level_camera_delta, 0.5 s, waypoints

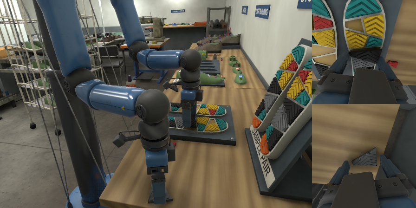R -16 413 409, 0 100 0, 7 0 -100, 94. L 112 383 706, 0 100 0, -37 0 -93, 89. Base. Camera 432, -2 41 91, 100 5 0

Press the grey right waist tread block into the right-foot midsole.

R499509500500500500474 L500508500500500500488 B499499500
